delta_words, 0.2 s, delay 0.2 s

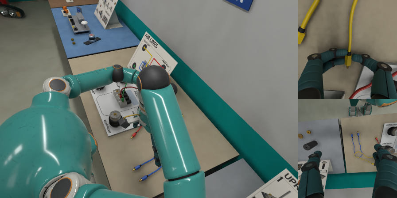R 27 507 335, 0 100 0, -41 0 91, 126, tips 0 -75 146, 12 74 147, -12 74 147. L 149 887 741, 0 100 0, -86 0 -50, 11, tips 0 17 130, 12 -8 131, -12 -13 130. Base. Camera 1668, 4 70 71, 100 -6 0

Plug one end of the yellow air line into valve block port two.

R right 0 L up 4 close 11t500485492i500508494m500511496 B500500500
